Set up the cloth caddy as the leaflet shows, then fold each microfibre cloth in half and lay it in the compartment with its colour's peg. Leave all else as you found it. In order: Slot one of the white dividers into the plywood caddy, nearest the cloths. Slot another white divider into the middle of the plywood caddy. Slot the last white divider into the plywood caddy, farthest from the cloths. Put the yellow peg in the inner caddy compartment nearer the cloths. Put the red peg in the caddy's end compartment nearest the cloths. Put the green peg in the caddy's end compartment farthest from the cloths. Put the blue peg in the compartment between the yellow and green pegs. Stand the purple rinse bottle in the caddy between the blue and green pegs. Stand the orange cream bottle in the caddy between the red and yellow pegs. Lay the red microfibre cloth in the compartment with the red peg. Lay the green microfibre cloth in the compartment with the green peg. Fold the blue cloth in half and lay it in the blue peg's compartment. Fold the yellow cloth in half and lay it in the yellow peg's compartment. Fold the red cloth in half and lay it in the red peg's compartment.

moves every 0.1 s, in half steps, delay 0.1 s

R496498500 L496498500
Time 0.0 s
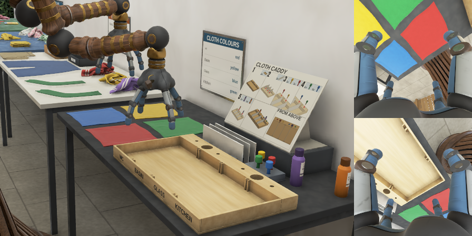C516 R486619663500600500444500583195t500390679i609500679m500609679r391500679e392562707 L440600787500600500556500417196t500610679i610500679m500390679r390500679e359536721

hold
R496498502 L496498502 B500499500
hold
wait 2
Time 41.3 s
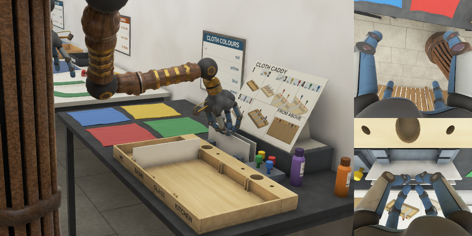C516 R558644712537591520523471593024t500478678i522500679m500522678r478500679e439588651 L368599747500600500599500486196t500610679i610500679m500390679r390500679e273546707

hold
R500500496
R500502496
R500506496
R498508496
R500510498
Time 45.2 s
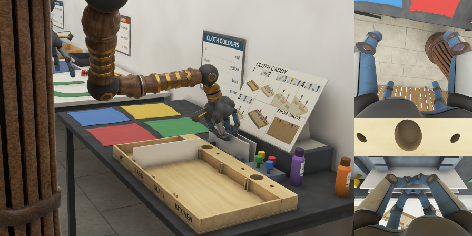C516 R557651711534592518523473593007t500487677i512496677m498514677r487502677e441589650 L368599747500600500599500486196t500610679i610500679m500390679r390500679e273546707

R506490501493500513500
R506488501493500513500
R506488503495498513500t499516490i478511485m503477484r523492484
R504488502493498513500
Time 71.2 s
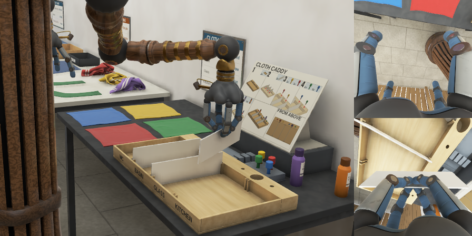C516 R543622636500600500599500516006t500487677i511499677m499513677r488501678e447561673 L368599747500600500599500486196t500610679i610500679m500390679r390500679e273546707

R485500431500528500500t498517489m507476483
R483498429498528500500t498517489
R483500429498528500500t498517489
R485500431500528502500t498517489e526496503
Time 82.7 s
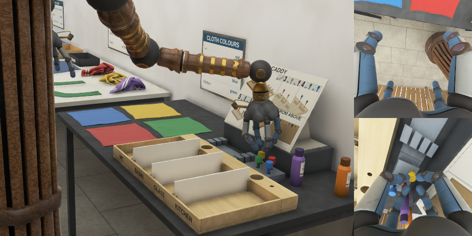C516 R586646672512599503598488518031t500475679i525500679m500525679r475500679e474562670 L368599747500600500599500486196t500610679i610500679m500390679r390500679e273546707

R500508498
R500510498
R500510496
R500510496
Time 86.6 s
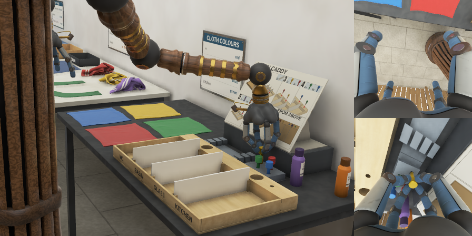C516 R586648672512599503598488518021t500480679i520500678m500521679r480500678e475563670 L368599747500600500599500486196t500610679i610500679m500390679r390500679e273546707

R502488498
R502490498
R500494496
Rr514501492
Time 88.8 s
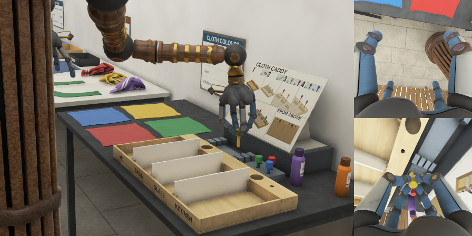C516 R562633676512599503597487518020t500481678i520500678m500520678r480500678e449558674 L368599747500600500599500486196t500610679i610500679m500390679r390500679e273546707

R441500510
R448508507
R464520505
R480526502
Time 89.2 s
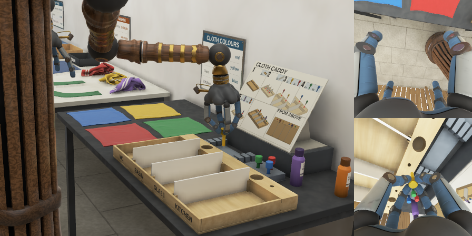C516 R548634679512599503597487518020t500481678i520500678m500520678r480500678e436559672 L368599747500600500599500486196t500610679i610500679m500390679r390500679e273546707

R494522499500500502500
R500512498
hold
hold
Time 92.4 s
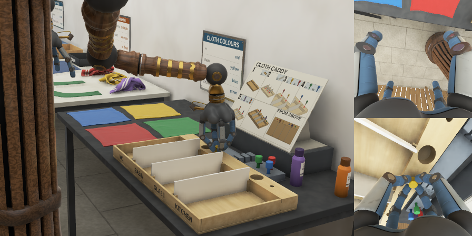C516 R545652680509600502598491518020t500481678i520500678m500520678r480500678e437566669 L368599747500600500599500486196t500610679i610500679m500390679r390500679e273546707

R500506496
R502508496
R500498498
R500498498
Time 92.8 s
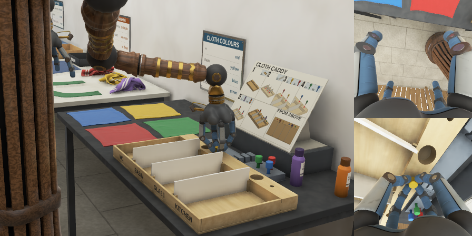C516 R545652680509600502598491518020t500481678i520500678m501520678r480500678e437566668 L368599747500600500599500486196t500610679i610500679m500390679r390500679e273546707

R502500498
hold
hold
hold
hold
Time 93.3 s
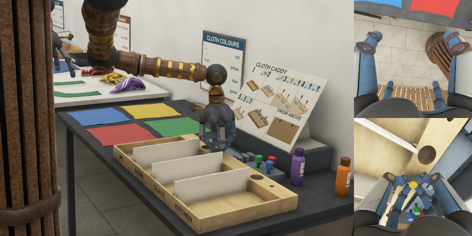C516 R545652680509600502598491518020t500481678i520500678m501520678r480500678e437566668 L368599747500600500599500486196t500610679i610500679m500390679r390500679e273546707

R502502498
hold
R500504496
Rt501513493r519501489
R502506496t501513493
R502508498t501513493
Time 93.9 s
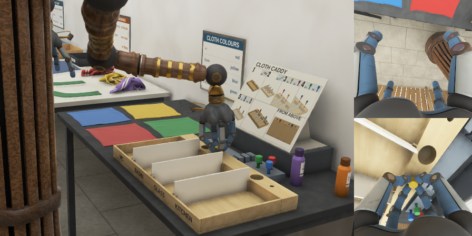C516 R545652680509600502598491518020t500481678i520500678m501520678r480500678e437566668 L368599747500600500599500486196t500610679i610500679m500390679r390500679e273546707

Rt501513493
Rt501513493
Rt501513493i478499487
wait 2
Rt500507497i489500495m500489495r510500495
R500506496t500501500i500500501m500499500r501500500
R500504496t500499500i501500500m500501500r499500500
Rt500498500i502500500m500501500r499500500
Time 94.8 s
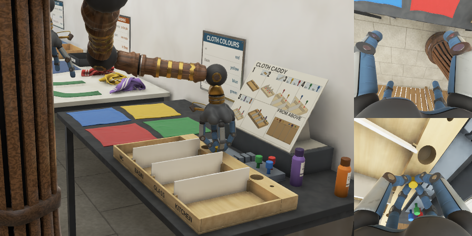C516 R546652680509600502598491518021t500480678i520500678m500521679r480500678e437566668 L368599747500600500599500486196t500610679i610500679m500390679r390500679e273546708

R502502498t500498499i502500499m500501499r498500499
Rt500497499i502500499m500502499r498500499
Ri502500499m500502499r497500499
Rt500498500i501500500m500502500r498500500
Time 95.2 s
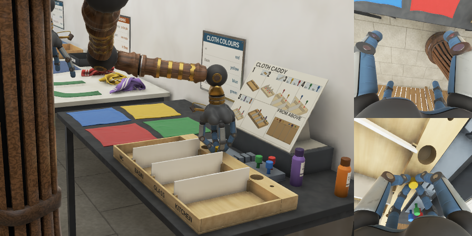C516 R546653680509600502598491518025t500478678i523500678m501523679r478500678e437566668 L368599747500600500599500486196t500610679i610500679m500390679r390500679e273546707

Ri501500501r499500501
R500498496t500499501i501500501r499500502
Rt500499501r499500501
R500492498
R500482498
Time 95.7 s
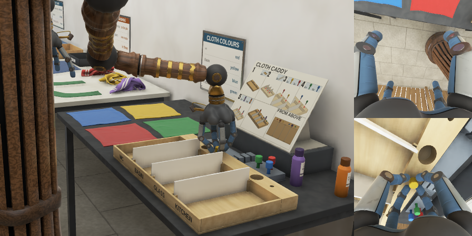C516 R545653680509600502598491518030t500475679i525500679m500525678r475500679e437566668 L368599747500600500599500486196t500610679i610500679m500390679r390500679e273546707

R500466498
R504456496
R515452490502498500500
R531456485
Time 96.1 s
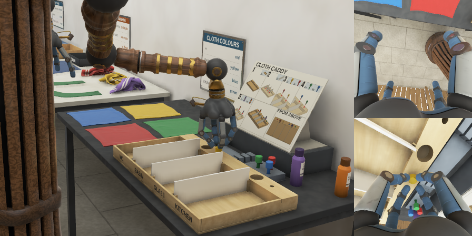C516 R545647680509600502598491519030t500475679i525500679m500525678r475500679e436564670 L368599747500600500599500486196t500610679i610500679m500390679r390500679e273546707

R548474475500496500500e543492512
R559492470500494498500e555500507
R563498470502494498500e557506503
R563498470502492498500e556508499
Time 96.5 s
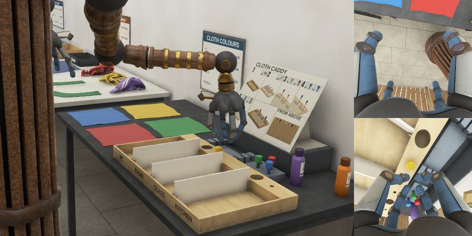C516 R554640676510600503597490521030t500475679i525500679m500525678r475500679e445563672 L368599747500600500599500486196t500610679i610500679m500390679r390500679e273546707

R561498468502492498500e556508497
R561496468504494496500e556508497
R561496470504494496500i501500500e556506495
R561498470502494498500e560504492
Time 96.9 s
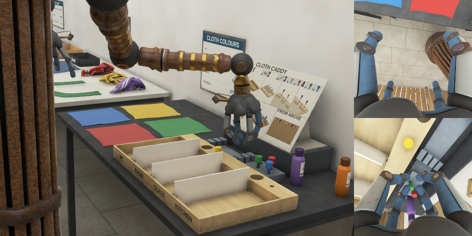C516 R568639670511599504596489526030t500475679i525500679m500525678r475500679e458564671 L368599747500600500599500486196t500610679i610500679m500390679r390500679e273546707

R563498468502494498500e560504492
R563498468502494496500e557504490
R561498470502492496500e557504488
R558502472502492496500e555504487
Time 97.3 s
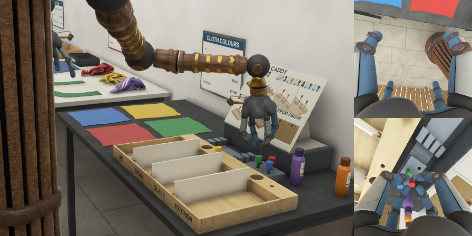C516 R583639663512599506594486531030t500475679i525500679m500525678r475500679e472565669 L368599747500600500599500486196t500610679i610500679m500390679r390500679e273546707

R540520478
R523534488
R510530495
R502520496
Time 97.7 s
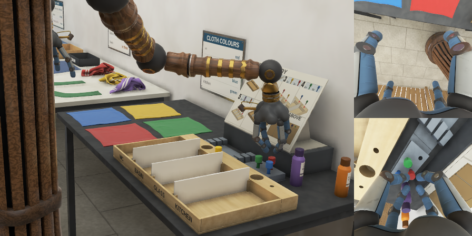C516 R593643659513599507593485535030t500475679i526500679m500525678r475500679e481567666 L368599747500600500599500486196t500610679i610500679m500390679r390500679e273546707

hold
R498502498502500500500
R500500498
hold
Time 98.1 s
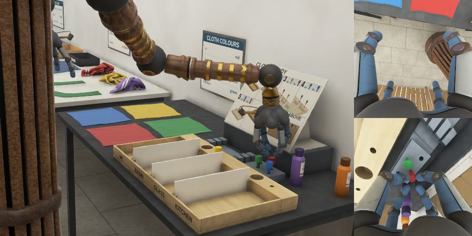C516 R593646658514599508593485535030t500475679i526500679m500525678r475500679e480568665 L368599747500600500599500486196t500610679i610500679m500390679r390500679e273546707

hold
hold
R500502498
R502508498
R502510498
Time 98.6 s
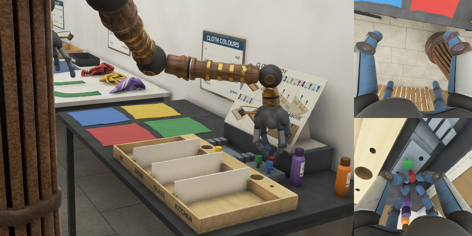C516 R593646658514599508593484535030t500475679i526500679m500525678r475500679e481568665 L368599747500600500599500486196t500610679i610500679m500390679r390500679e273546707

R502510496
R500510496
R500512498
R500512498
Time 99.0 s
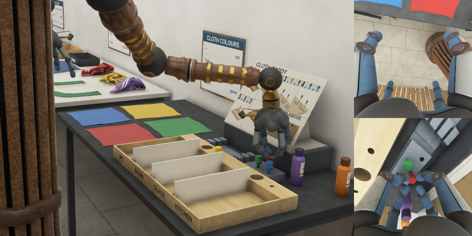C516 R593649658514599508593485535030t500475679i526500679m500525678r475500679e481569664 L368599747500600500599500486196t500610679i610500679m500390679r390500679e273546707

R502510496
R502510496
R500510498
R500508498
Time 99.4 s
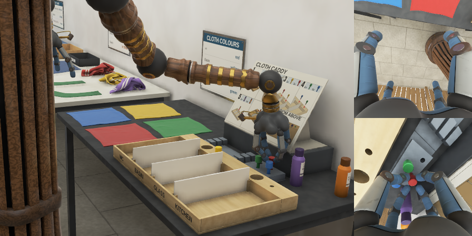C516 R593651658514599508593485535030t500475679i526500679m500525678r475500679e481570664 L368599747500600500599500486196t500610679i610500679m500390679r390500679e273546707

R500506498
Re504494502
hold
hold
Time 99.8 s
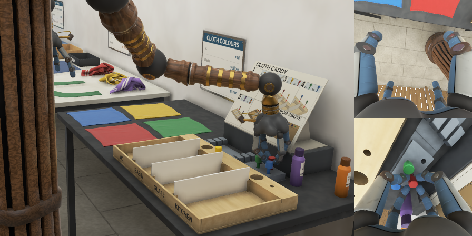C516 R593653658514599508593485535030t500475679i526500679m500525678r475500679e481570663 L368599747500600500599500486196t500610679i610500679m500390679r390500679e273546707

hold
hold
Rt500505500i495500500m500496500r504500500
hold
Rt500505500r505500500
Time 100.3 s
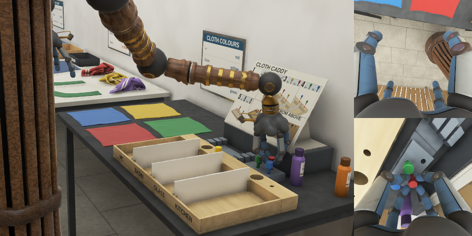C516 R593653658514599508593484535027t500477679i524500679m500523679r476500679e481570664 L368599747500600500599500486196t500610679i610500679m500390679r390500679e273546707

Rt500501500i495500500r505500500
Ri500501500m499500500r505500500
Rt500505498i494500497m500494497r505500497
Rt500511494i486500492m500486493r513500492
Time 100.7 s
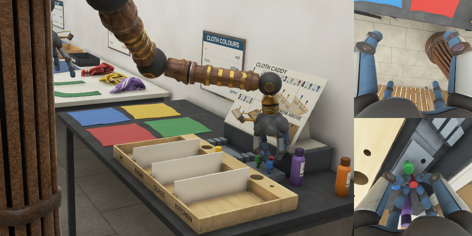C516 R593652658514599508593484535025t500478679i522500680m500523679r480500680e481570664 L368599747500600500599500486196t500610679i610500679m500390679r390500679e273546707

Rt500514492i480500488m500480489r518500488
Rt500511494i484500491m500484492r514500492
Rr514499492
Ri484500491
Ri483500491m500484491r515499492
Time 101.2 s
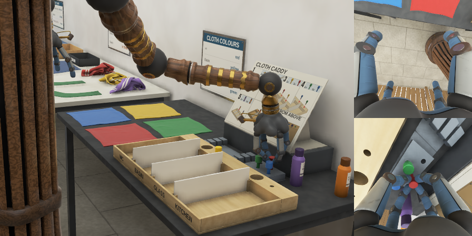C516 R593653658514599508593485535021t500481678i520500678m501521678r481500678e481570664 L368599747500600500599500486196t500610679i610500679m500390679r390500679e273546707

Rt500511494m500483491
Rr516500491
Rt500512494i482500490
R500498498m500482490r517500490
R502494498t500512493i481500489
R502492498t500513493m500481490
R500490498i480500489r518499490
R500488498m500480489
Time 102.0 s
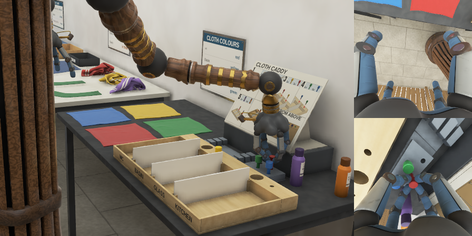C516 R593652658513599508593485535020t500481678i520500678m501521678r481501678e481570664 L368599747500600500599500486196t500610679i610500679m500390679r390500679e273546707

R500488498t500514492i479500488r519499489
R502488498
R502486496m500479488
R502486496
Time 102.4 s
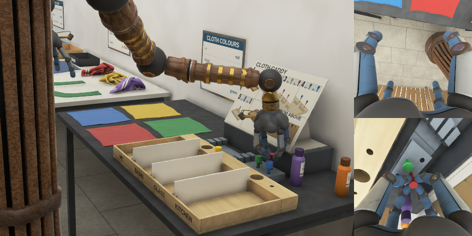C516 R593650659514599508593485535020t500481678i520500678m501521678r481500678e481569664 L368599747500600500599500486196t500610679i610500679m500390679r390500679e273546707

R500488498
R500490498
R500490498
R500492498
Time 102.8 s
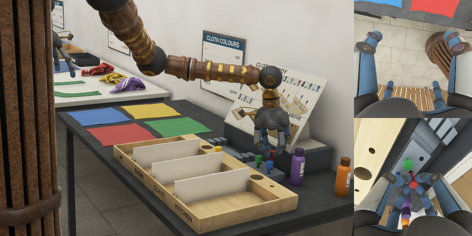C516 R593647658514599508593484535020t500481678i520500678m501520678r481500678e481568665 L368599747500600500599500486196t500610679i610500679m500390679r390500679e273546707

hold
hold
R500492496
R500484496
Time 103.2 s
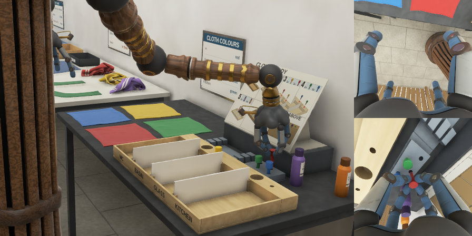C516 R593646658514599508593484535020t500481678i520500678m501520678r481500678e481568665 L368599747500600500599500486196t500610679i610500679m500390679r390500679e273546707

R500470496
R498458496e499480514
R490452501e494476517
R483454508e485482515
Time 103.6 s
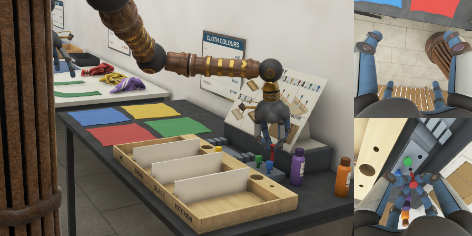C516 R593639658514599508592484535020t500481678i520500678m501520678r481500678e480566667 L368599747500600500599500486196t500610679i610500679m500390679r390500679e273546707

R472470521e471488515
R459490532
R453498537
R453500537
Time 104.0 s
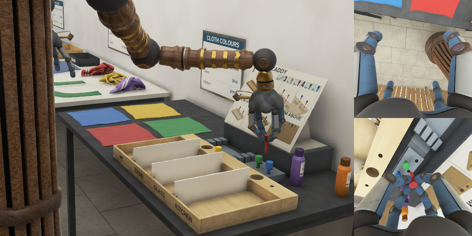C516 R586633663514599508593484534020t500481678i520500678m501520678r481500678e473563670 L368599747500600500599500486196t500610679i610500679m500390679r390500679e273546707

R455500537
R455500535e457494508
R455500535e457490508
R455500537e456494504
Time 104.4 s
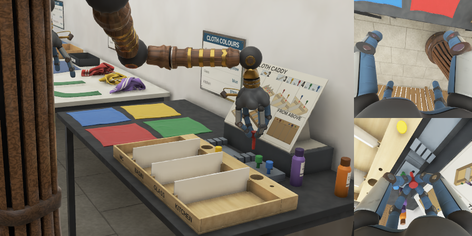C516 R577633671514599508592484535020t500481678i520500678m501520678r481500678e462563672 L368599747500600500599500486196t500610679i610500679m500390679r390500679e273546707

R456500539e458494504
R453500537
R453498537
R455500537
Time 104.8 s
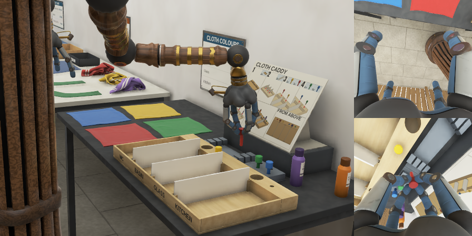C516 R565633681514599508593484534020t500481678i520500678m501520678r481500678e452562673 L368599747500600500599500486196t500610679i610500679m500390679r390500679e273546707

R455500537
R455500537e462490502
R453500537e462488502
R453498537e464492500
